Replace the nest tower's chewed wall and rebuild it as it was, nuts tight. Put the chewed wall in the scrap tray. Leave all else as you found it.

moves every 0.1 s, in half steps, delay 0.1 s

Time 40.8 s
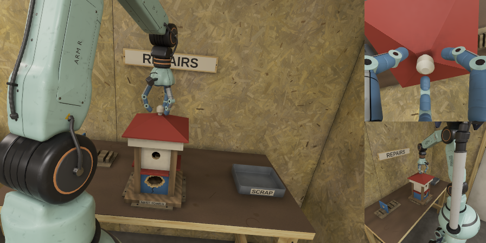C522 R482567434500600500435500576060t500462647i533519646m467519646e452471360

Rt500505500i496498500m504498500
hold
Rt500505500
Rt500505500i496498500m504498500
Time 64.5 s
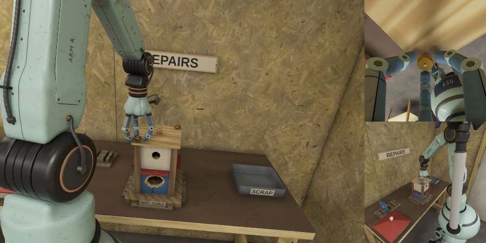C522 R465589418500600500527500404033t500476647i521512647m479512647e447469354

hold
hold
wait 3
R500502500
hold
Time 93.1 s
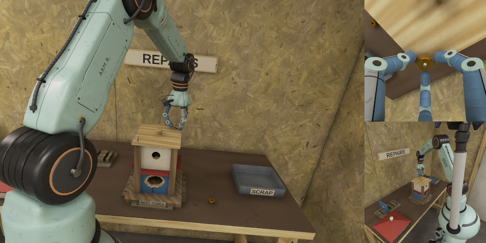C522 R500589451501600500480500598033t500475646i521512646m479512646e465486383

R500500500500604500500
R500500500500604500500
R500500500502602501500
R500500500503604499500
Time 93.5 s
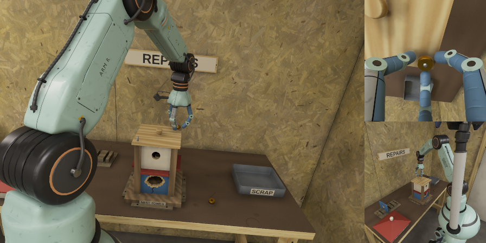C522 R499590451500600500555500583033t500475646i521512646m479512646e465486383

R500500500501604498500
R500500500500604500500
R500500500502602501500
R500500500502604501500
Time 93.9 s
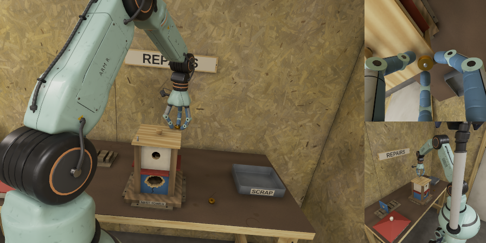C522 R500590451500600500598500520033t500475646i521512646m479512646e465486383

R500500500500602500500
R500500500500602500500
R500500500500604500500
R500500500500602500500
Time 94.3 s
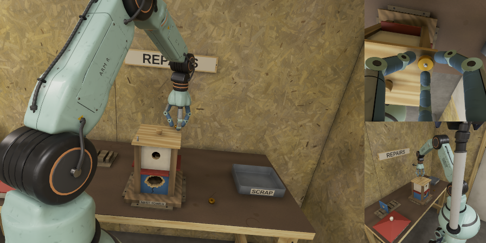C522 R500589451500600500583500445033t500475646i521512646m479512646e465486383

R500500500500604500500
R500500500503602499500
R500500500501596498500
R500500500500560500500
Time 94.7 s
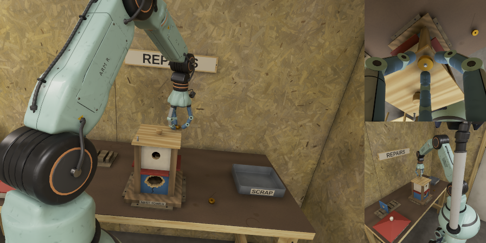C522 R500589451501600500522500402033t500475646i521512646m479512646e465486383

R500500500500522500500
hold
hold
R500500500500526500500t500505500i497498500m503498500
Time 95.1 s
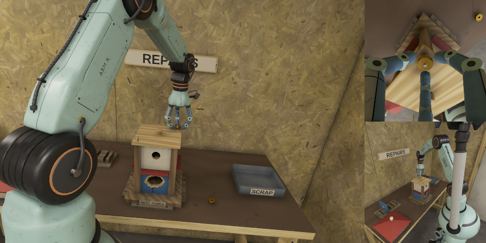C522 R500589451501600500509500400033t500475646i521512646m479512646e465486383

R500500500500552500500
R500500500500548500500t500505500i497498500m503498500
R500500500500526500500t500505500i497498500m503498500
R500500500500470500500t500505500i497498500m503498500
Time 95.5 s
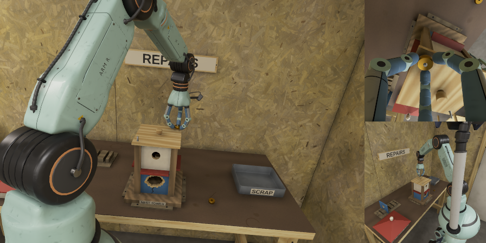C522 R500589451501600500482500402025t500481647i518510646m482510646e465486383

R500500500500418500500t500499500i496498500m503498500
R500500500500396500500t500502499i500499500m501500500
R498500499500394500500t500507497i494496497m507497497
R500500500500392500500t500512495i489492494m513494494
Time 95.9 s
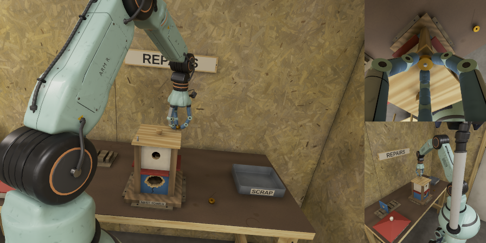C522 R499589451500600500549500413022t500481647i517510647m483509646e465485382

R500500500498390499500t500515493i484490491m516492491
R500500500498392499500i485490491
R500500500499392502500t500513494
R500500500499392502500
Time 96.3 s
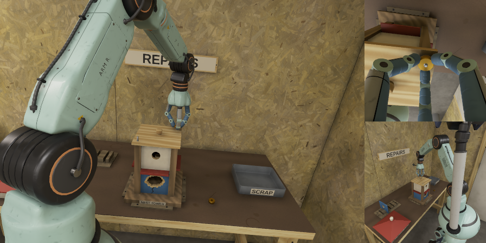C522 R499590451500600500597500478020t500483646i516510646m484509646e465486383

R500500500500392500500
R500498500500392500500
R500498500500390500500
R500500500500390500500
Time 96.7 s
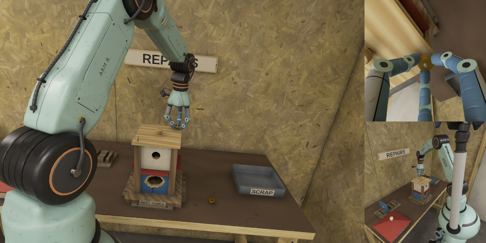C522 R499589451500600500583500556020t500483646i515510646m484509646e465486383

R500500500498392499500
R499498502498392499500
R499498502500392500500
R500500500500394500500i487489492
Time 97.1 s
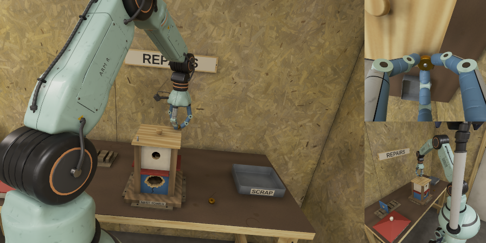C522 R500589451500600500515500599020t500483646i515510646m484508646e465486383

R500500500500392500500
R499498502498390499500
R499498502498390499500
R499500502500394500500
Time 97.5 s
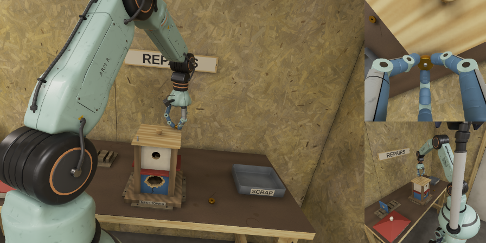C522 R500589451501600499437501578020t500482646i516509646m484509646e465486383

R498498499500392500500
R498498499500392500500
R498500499498392499500
R498498499498394499500
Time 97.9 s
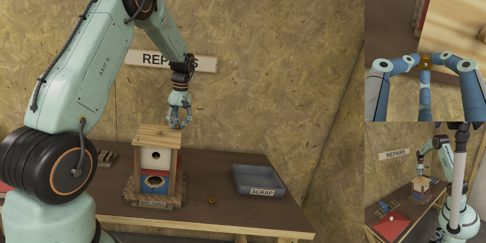C522 R500589451501600500400501507020t500482647i516509646m484509646e465486383

R498498499499394502500
R500498500499392502500
R500498500500400500500
R498498499500436500500
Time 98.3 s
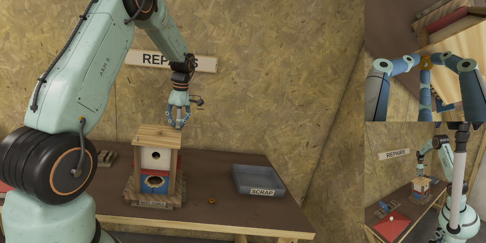C522 R500589451500600500425500433020t500482647i516509646m485509646e465486383

R498498499500478500500
hold
hold
R500500500500490500500t500510495i489493494m511494494
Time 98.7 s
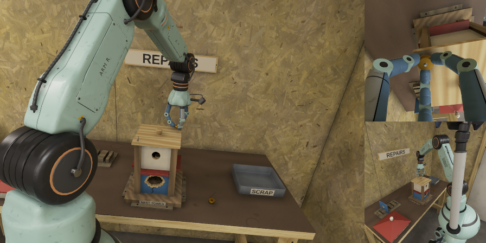C522 R500589451500600500432500426020t500482647i516509646m485509646e465486383

R500500500500486500500t500504498i496498498m504498498
R498498499500528500500t500499500i501500500m499500500
R498498499500578500500t500497500i503501500m497502500
R500500500500600500500t500496500i503502500m496502500
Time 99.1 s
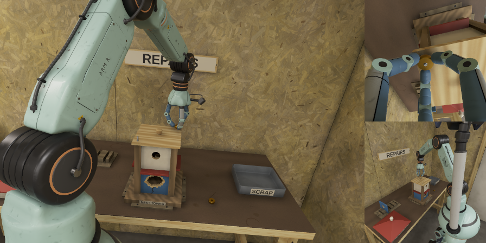C522 R499589451500600500413500451025t500479647i519509646m483510646e465485383

R500500500500604500500
R501500498500604500500t500498500m499501500
R500500500500604500500t500498500i501501500m499501500
R500500500500604500500m499501501
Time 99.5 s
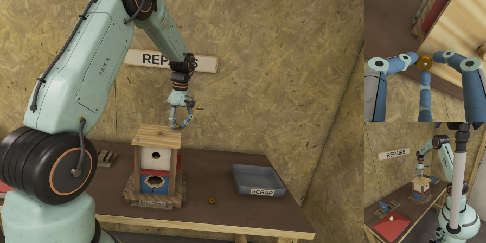C522 R499589451500600499402500519030t500477647i520511646m481511646e465486383

R500500500501602498500
R500500500501602498500m499500501
R500500500502604501500i500501500m499500500
R500500500502604501500
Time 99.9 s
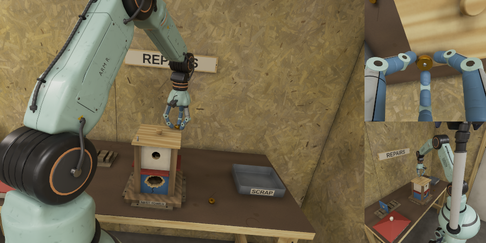C522 R499589451500600500444501583032t500476647i521511646m479512647e465486383

R502500501500602500500
R500500500500602500500
R500500500500604500500
R500500500502604501500
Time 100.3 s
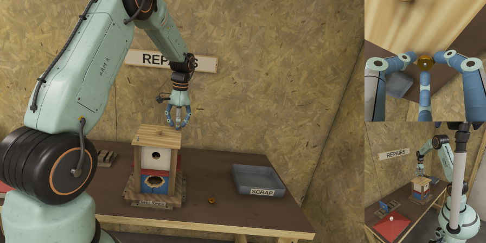C522 R499589451500600499519501598032t500476647i521512646m479512647e465486383

R500500500502604501500
R500500500500602500500
R500500500500604500500
R500500500500604500500
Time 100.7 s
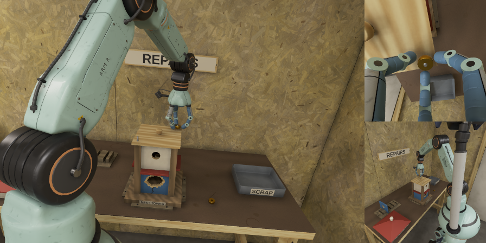C522 R499589451500600500583500555032t500476647i521512646m479512647e465486383

R500500500501602498500
R500500500501600498500
R500500500502604501500
R500500500502604501500
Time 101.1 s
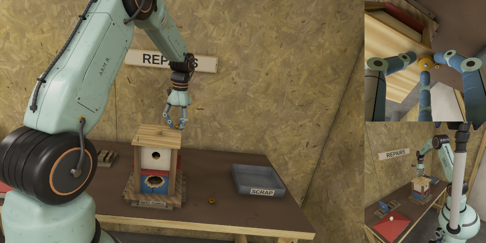C522 R500589451500600500596500471032t500476647i521512646m479512647e465486383

R500500500500602500500
R500500500500604500500
R500500500500604500500
R500500500500602500500
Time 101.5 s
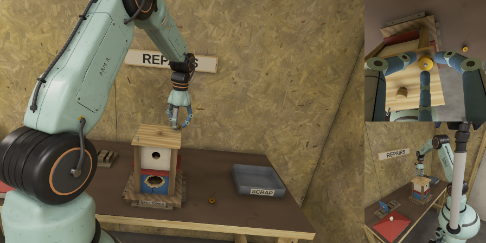C522 R500589451500600500556500417032t500476647i521512646m479512647e465486383

R500500500501596498500
R500500500501560498500
hold
hold
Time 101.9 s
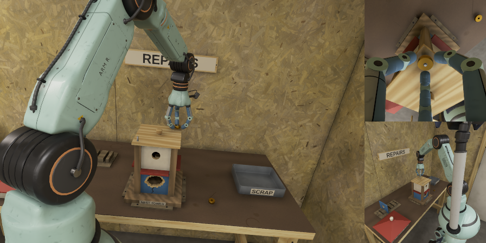C522 R500589451501600500512500401032t500476647i521512646m479512647e465485382

R500500500500500500500
hold
R500500500500504500500t500505500i497498500m504498500
R500500500500526500500
R500502500500548500500t500505500i496498500m504498500
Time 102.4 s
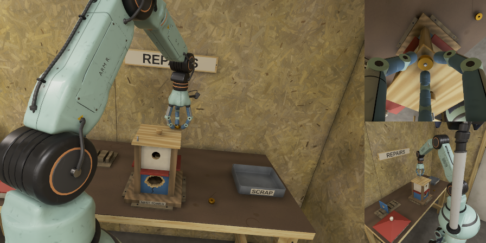C522 R500589451501600500504500400027t500479647i519511646m481511647e465485382

R500502500500548500500t500505500i496498500m504498500
R500500500500526500500t500501500i496498500m504497500
R500500500500470500500t500502499i499499499m501499499
R500500500500418500500t500507497i493496496m507496496
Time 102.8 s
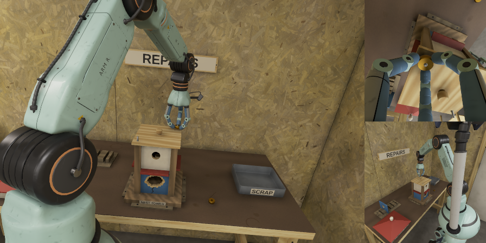C522 R500589451501600500493500400023t500481647i517510647m483509647e465486383

R500500500500396500500t500512495i487492493m513493493
R500500500500392500500t500514493i484490491m517492491
R500500500500390500500
R501500498498394499500i485490492
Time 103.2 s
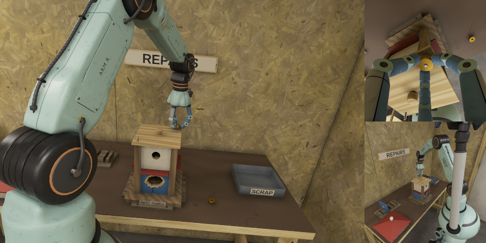C522 R499590451501600500574500433020t500483646i516510646m484509646e465485382

R501498498498394499500t500512494
R500498500499390502500
R500498500499390502500
R500498500500392500500
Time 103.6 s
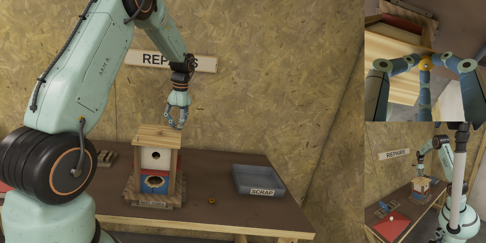C522 R499589451500600500600500499020t500483646i516510646m484508646e465486383

R500498500500394500500
R502498501500392500500
R502500501498392499500
R500498500498392499500
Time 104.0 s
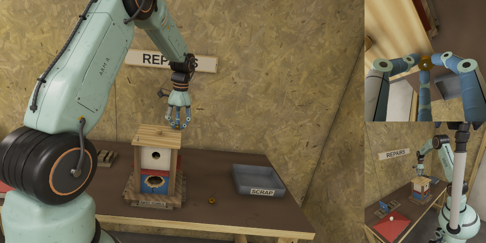C522 R500589451500600500569500572020t500482646i516510646m484508646e465486383

R499498502500392500500i486489492m517494492
R499500502500392500500
R500498500500390500500
R499498502498392499500
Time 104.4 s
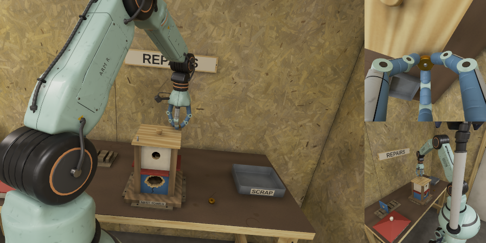C522 R500589451500600500484500599020t500482646i517508646m485510646e465486382

R499500502498392499500
R498498499500390500500i484492492m515492492
R498498499500394500500
R498500499498394499500
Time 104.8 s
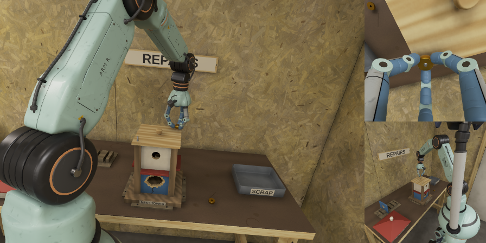C522 R500589451500600500423500564020t500482646i516509646m485510646e465485382

R498498499498392499500
R498498499500390500500
R498498499500392500500m515491491
R498498499498392499500
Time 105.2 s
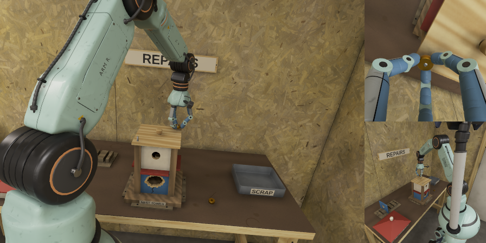C522 R500589451501600500401501487020t500482646i516509646m485509646e465485382

R498498499498392499500
R498498499500398500500
R500498500500438500500
hold
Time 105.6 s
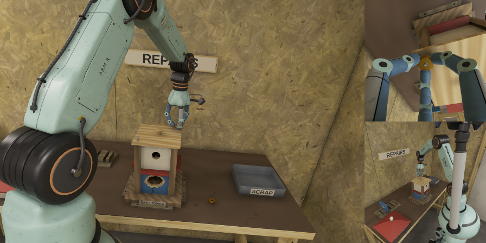C522 R500589451501600500431500428020t500482646i516509646m485509646e465486383

hold
Rt500511495i487493493m512493494
R500498500500500500500
Ri486493493
R498500499500494500500t500506498i493496497m506496497
R498500499500482500500t500499500i500499500m501500500
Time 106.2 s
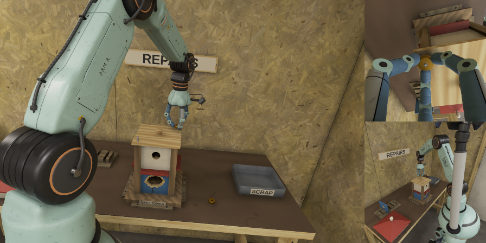C522 R500589451501600500432500426020t500482646i517509646m485509646e465486383

R500498500500504500500t500498500i502501500m498501500
R500500500500556500500t500496500i503502500m497502500
R501500498500592500500i503502499m497502499
R500500500500602500500t500497500i502501500m497502500
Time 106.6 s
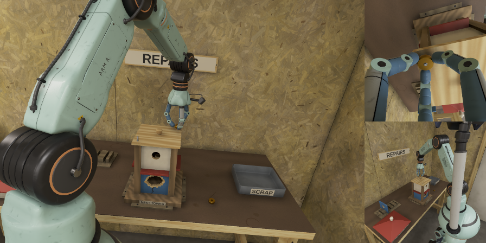C522 R499589451501600500418500443027t500478647i519510646m482511646e465486383

R500500500502602501500i501501500
R500500500502602501500t500499500m498501501
R500500500500604500500t500499500
R500500500500602500500m499500500
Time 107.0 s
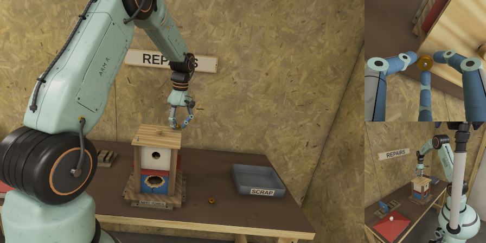C522 R500589451500600500402500519031t500476647i520511646m480512647e465486383

R500500500500602500500
R500500500500602500500
R500500500500604500500
R500500500500604500500
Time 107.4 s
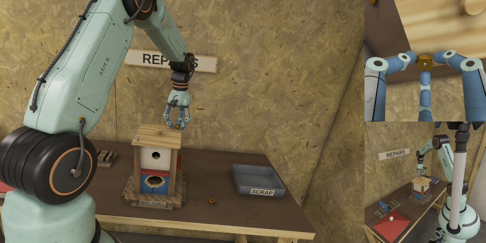C522 R499589451500600499444501583032t500476647i520511646m479512646e465486383

R500500500502604501500
R500500500503604499500
R500500500500604500500
R500500500500602500500
